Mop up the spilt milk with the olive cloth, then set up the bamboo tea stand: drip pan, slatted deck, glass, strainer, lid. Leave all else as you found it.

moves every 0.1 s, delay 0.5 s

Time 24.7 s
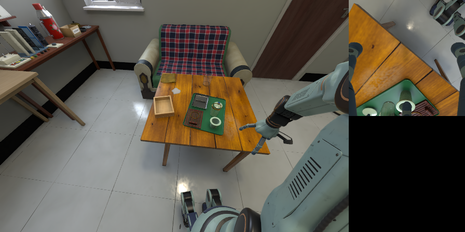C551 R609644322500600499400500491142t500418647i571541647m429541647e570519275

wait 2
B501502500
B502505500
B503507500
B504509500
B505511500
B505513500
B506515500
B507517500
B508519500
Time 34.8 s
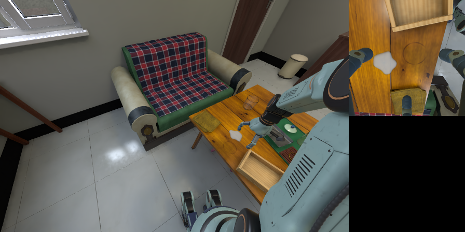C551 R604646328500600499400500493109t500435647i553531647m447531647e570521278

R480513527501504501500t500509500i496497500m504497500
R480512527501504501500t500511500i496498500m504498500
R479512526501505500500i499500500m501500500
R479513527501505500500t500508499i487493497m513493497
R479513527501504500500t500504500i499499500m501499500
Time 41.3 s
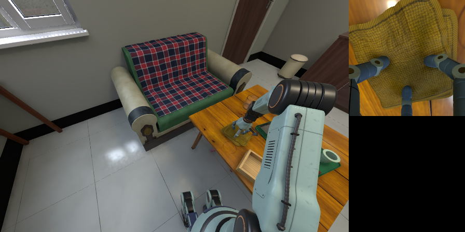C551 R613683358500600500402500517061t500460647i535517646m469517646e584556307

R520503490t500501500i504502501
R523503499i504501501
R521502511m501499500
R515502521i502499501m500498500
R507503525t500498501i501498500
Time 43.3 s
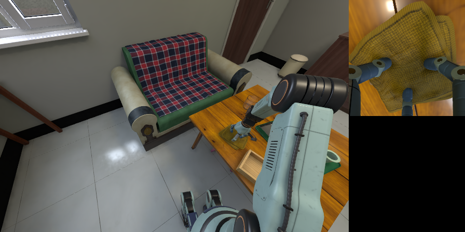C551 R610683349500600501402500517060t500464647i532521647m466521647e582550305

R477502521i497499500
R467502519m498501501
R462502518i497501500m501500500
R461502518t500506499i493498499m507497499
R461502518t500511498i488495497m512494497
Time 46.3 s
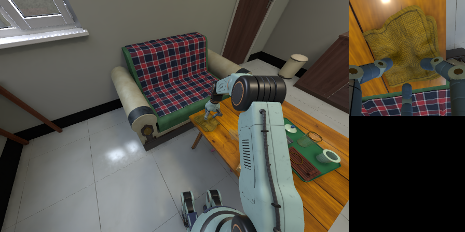C551 R565666384500600501403500523054t500464647i530517646m470517647e558556313

R532467471499512500500
R536480466499512500500
R539491464499511500500
R540497463499510500500
R540500463499509499500
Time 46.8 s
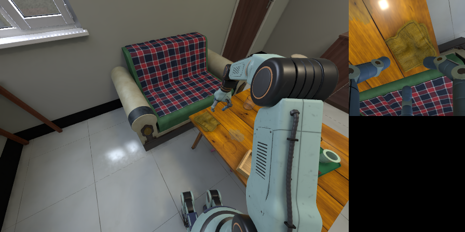C551 R573638377500600501409499541060t500462646i533519646m467519647e559538301

R535500467499507499500
R528500474500505500500
R520501482
R513500489499501499500
R506500495499501499500
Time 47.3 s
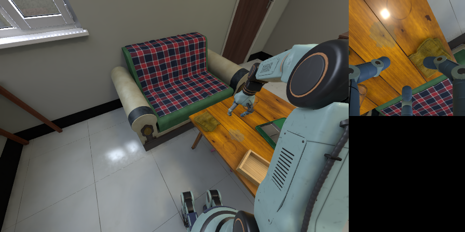C551 R593631358500600501419499559060t500462646i533519646m467519647e565526287

hold
hold
hold
B498499500
B493496500
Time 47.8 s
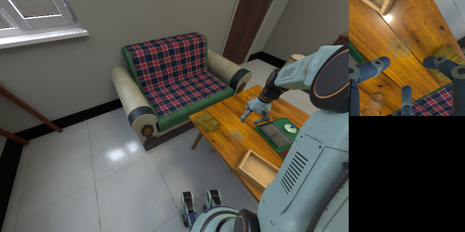C551 R605631347500600500423500564060t500462646i533519646m467519647e569523281

B485492500
B477488500
B469484500
B463481500
B457478500
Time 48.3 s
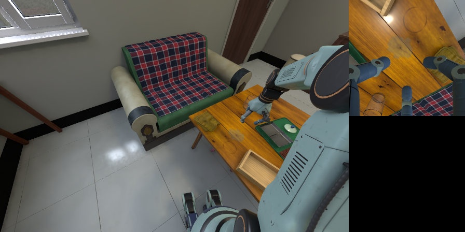C551 R605631347500600500424500564060t500462646i533519646m467519647e569523281

B451475500
B447472500
B443470500
B440468500
B438468500
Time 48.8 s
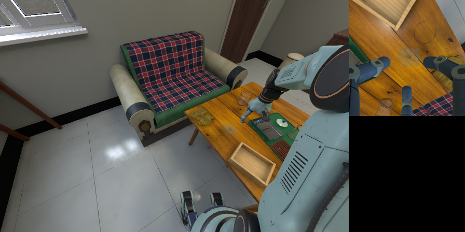C551 R605631347501600500424500564060t500462646i533519646m467519647e567523283

B437468500
B438468500
B440468500
B443470500
B444471500
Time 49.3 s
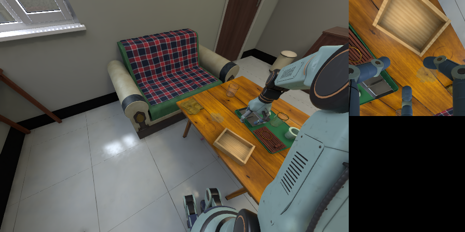C551 R605631347500600500424500564060t500462646i533519646m467519647e567523284

B448473501
B454476501
B460479500
B466482499
B473486500
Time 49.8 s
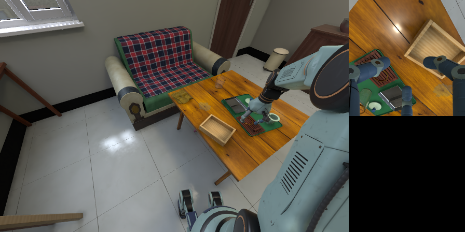C551 R605631347500600500424500564060t500462646i533519646m467519647e567523284

B481490500
B488494500
hold
B500498500
B502496500
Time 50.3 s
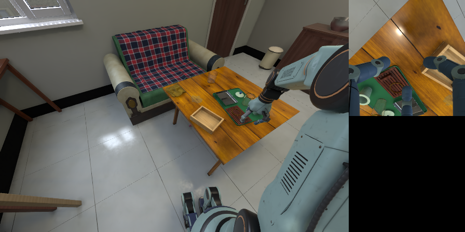C551 R605631347500600500424500564060t500462646i533519646m467519647e567523283

B501493500
B501490500
B502486500
B502484500
B502482500
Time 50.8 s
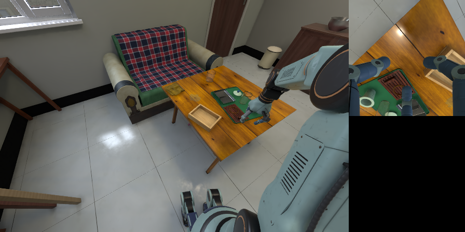C551 R605631347501600500424500564060t500462646i533519646m467519647e569523281

B503479500
B504476500
B504474500
B504473500
B505471500
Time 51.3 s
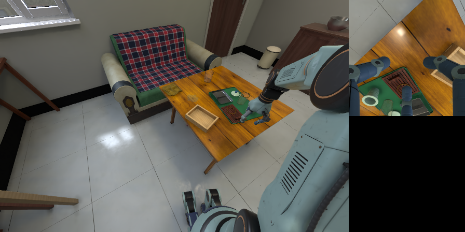C551 R605631347500600500424500564060t500462646i533519646m467519647e568523281

B505469499
B505466499
B505465500
B506464500
B506463500
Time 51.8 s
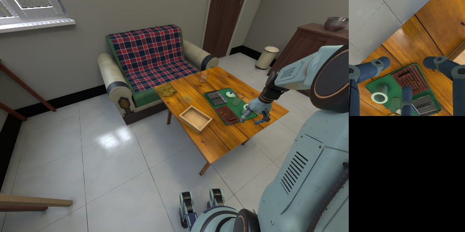C551 R605631347500600500424500564060t500462646i533519646m467519647e567523281

B506462500
B506461500
B506461499
B506461499
B507460500
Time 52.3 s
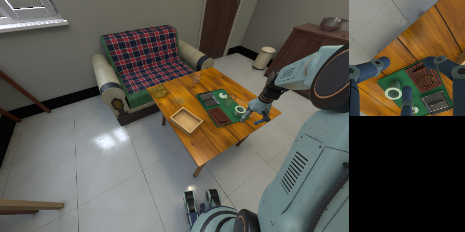C551 R605631347500600500424500564060t500462646i533519646m467519647e567523281

B507461500
B506460500
B506461500
B506462500
B506464499
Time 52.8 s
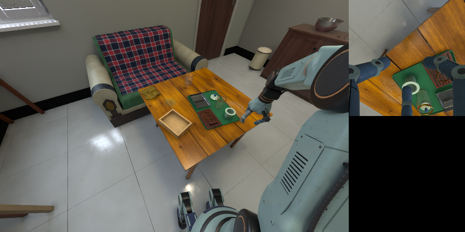C551 R605631347500600500424500564060t500462646i533519646m467519647e567523281

B506464499
B505466500
B505467500
B505469500
B505470500
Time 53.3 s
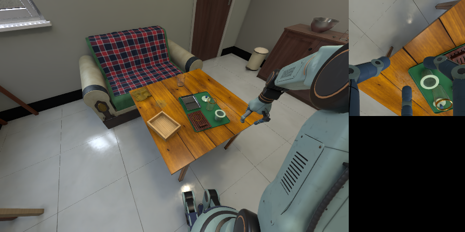C551 R605631347500600500424500564060t500462646i533519646m467519647e567523281

B504473500
B504475500
B503478500
B503479500
B503482499
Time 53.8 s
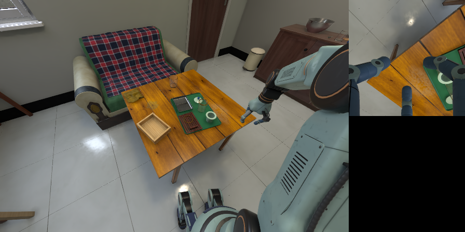C551 R605631347500600500424500564060t500462646i533519646m467519647e567523281

B503485499
B502488500
B501491500
B501493500
hold
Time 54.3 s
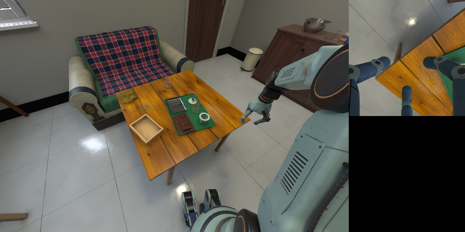C551 R605631347500600500424500564060t500462646i533519646m467519647e567523281

B502498500
B511498500
B525496501
B539493501
B550491501
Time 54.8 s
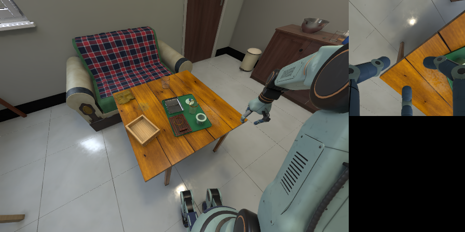C551 R605631347500600500424500564060t500462646i533519646m467519647e568523281

B556490501
B558489501
B556489500
B550491500
B539493501
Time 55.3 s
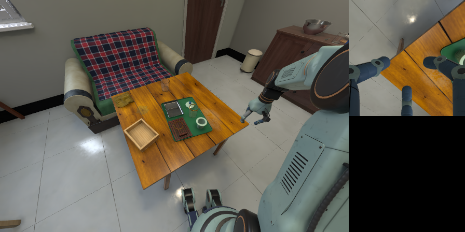C551 R605631347500600500424500564060t500462646i533519646m467519647e568523278

B527495501
B512498500
hold
hold
hold
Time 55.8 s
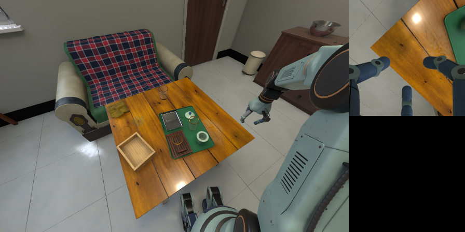C551 R605631346500600500424500564060t500462646i533519646m467519647e568523278

hold
hold
hold
R495500498
R489502497
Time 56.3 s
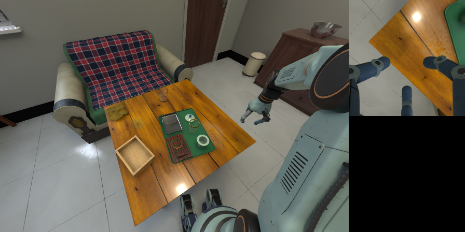C551 R605630347500600500424500564060t500462646i533519646m467519647e569523282

R478503495
R468504493
R457506490
R451507488500501500500
R447507488
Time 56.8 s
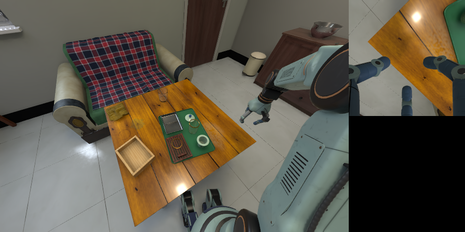C551 R603631346500600500424500564060t500462646i533519646m467519647e568523281

R447507488
R446508487500501501500
R446507487
R448507487
R446508487
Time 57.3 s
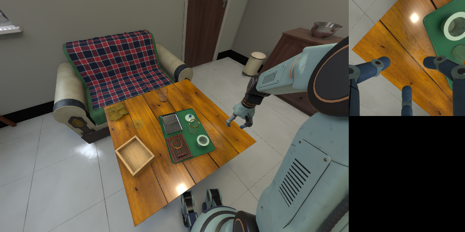C551 R582634342501600500424501565060t500462646i533519646m467519647e561519276

R447507488500501501500
R447507488
R447508487499501502500
R447507488
R447507488500501501500
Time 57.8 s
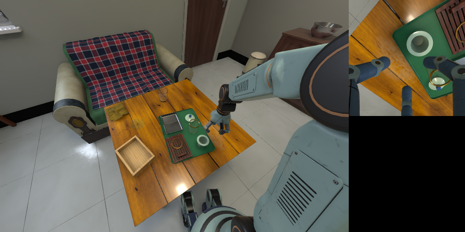C551 R553638335501600500425501566060t500462646i533519646m467519647e552516271

R447508487
R447508488500501501500
R446507488
R447507488499501501500
R447507488
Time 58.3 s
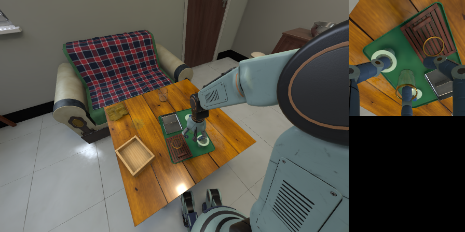C551 R524642328501600500426500567060t500462646i533519646m467519647e545516271

R447508487
R447508487500501501500
R447508488
R446507488
R447507488
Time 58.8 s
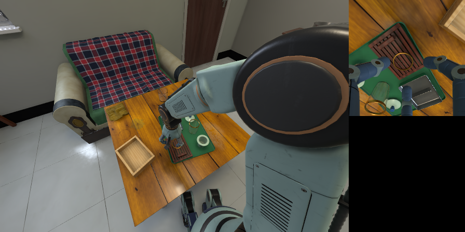C551 R495646321501600500427501569060t500462646i533519646m467519647e534519274

R449507488500501501500
R456506489
R463505491
R475504494
R485502497
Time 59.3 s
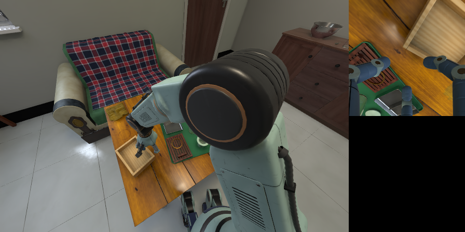C551 R466650314501600500428501569060t500462646i533519646m467519647e518526276

R494501499
hold
hold
hold
R503501504t500511500i490494500m510494500
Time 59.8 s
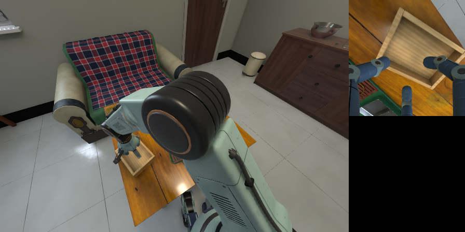C551 R447653309501600500429500570060t500462646i533519646m467519647e505534276

R507502510500501500500
R513505519500503500500t500512500i490494500m511494500
R518508528500505500500t500502499i498499499m503498499
R524510537500507500500t500505498i493496497m507496497
R529512543500508500500t500501500i499500500m502499500
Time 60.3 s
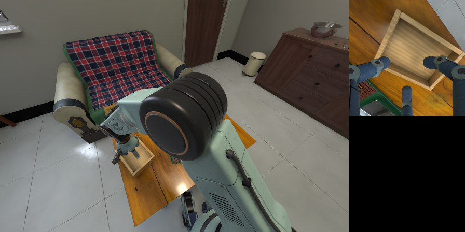C551 R446653309500600500428500570059t500462646i532519646m467519647e504535276

R530512545500509501500t500505499i495497499m506497498
R531512546500511500500t500507498i492495497m509495497
R531512545500512500500t500501501i499500501m500500501
R530512545501511500500t500499501i500500501m500500501
R530512545501511500500t500496502i505503503m496502503
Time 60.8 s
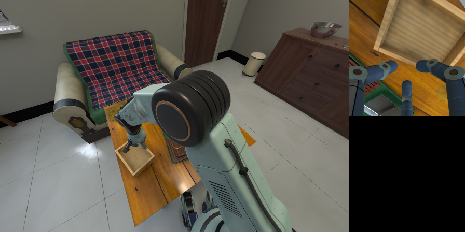C551 R455657324500600500435500576032t500475645i521512645m480512645e507537282

R530512546501511500500t500499501i502501501m497502501
R530512545500510500500
R530512544500509500500
R526511538501507500500
R521509531501505500500
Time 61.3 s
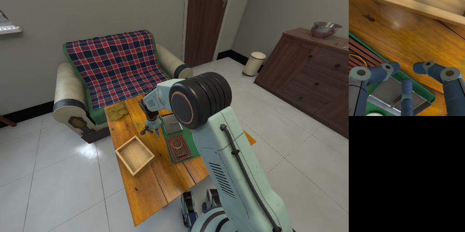C551 R472664348500600499451500587024t500478646i517510645m484510645e513544295

R514506522501503500500
R509503513501502499500
R504501506
R501500502500500500500
hold
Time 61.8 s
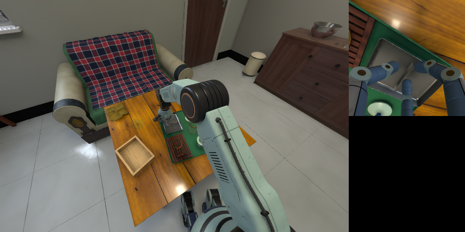C551 R487670371499600499467500594028t500478647i519511646m481511646e520557306

hold
hold
hold
R499501499
hold
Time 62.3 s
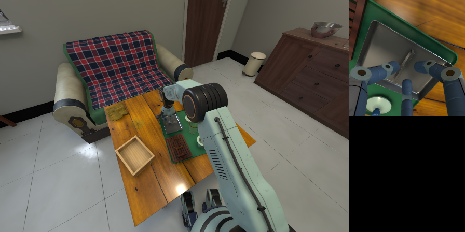C551 R491671376500600500469500595028t500478647i519511646m481511646e521561310

hold
hold
R503501503
R507503505
R511510508
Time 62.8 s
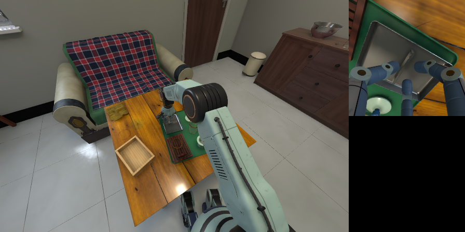C551 R490671376500600500469500595028t500478647i519511646m481511646e521561310

R512516510500501499500
R508519507
R503519502t500505500i497498500m504498500
R501514501
R500509500t500505500i497498500m504498500
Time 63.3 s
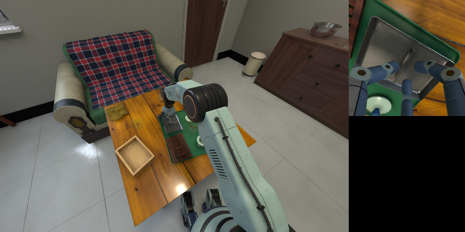C551 R492672377500600500469500595028t500478647i519511646m481511646e522562310

R500505500t500505500i496498500m504497500
Rt500505500m504497500
R500500500t500505500i496498500m504497500
Rt500499500i496498500m504498500
Ri496498500m504497500
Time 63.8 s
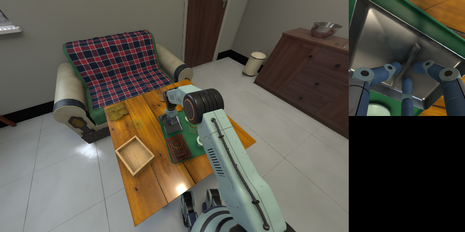C551 R495681380500600499470501595022t500482647i517510646m484510646e523569314

Ri496497500m505497500
Ri496497500m505497500
Ri496497500m505497500
Ri496497500m505497500
Ri495497500m501499499
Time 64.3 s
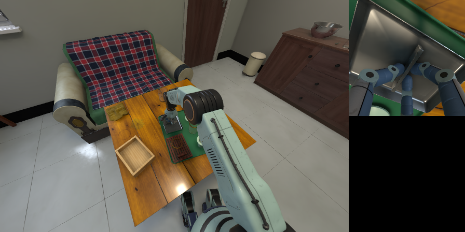C551 R495682380500600500470501595012t500486647i512507646m489507647e523570314

Rt500506497i494497496m507496495
Rt500511495i489494492m512493491
R500499500t500514493i485491488m517490488
R500494500
R499488499i485492490
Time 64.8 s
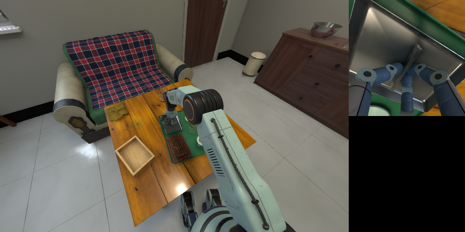C551 R495682380500600500470501595006t500484647i508504647m494504648e522570314

R496480495500498500500
R491473490500497500500
R482473480500496500500
R472477469500494500500
R465485462500492500500
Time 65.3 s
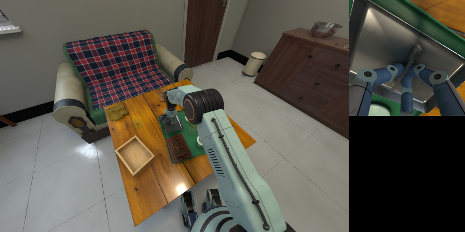C551 R495680380500600500470501595002t500486646i506503646m495503646e523569313

R463490459499491500500
R463494459499490500500
R462496459500489500500
R462498459500489500500
R462500458499490500500
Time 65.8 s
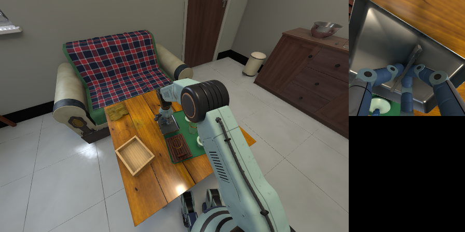C551 R485668369500600500462500592002t500486646i506503646m495503646e520557307

R462500459499490501500
R463499459500490501500
R463499459500491500500
R464500460500492500500
R468500465499494501500
